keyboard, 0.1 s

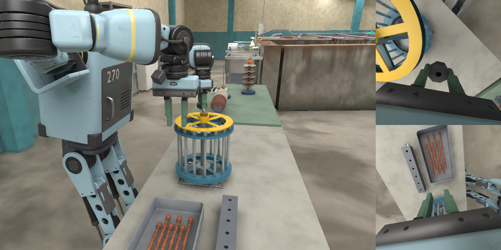R -32 230 662, 0 100 0, -98 0 19, 28. L 60 316 1124, 0 100 1, -23 -1 97, 42. Base. Camera 571, 0 34 94, 100 1 0

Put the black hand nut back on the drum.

L> d1 r11 s20 q6 x12
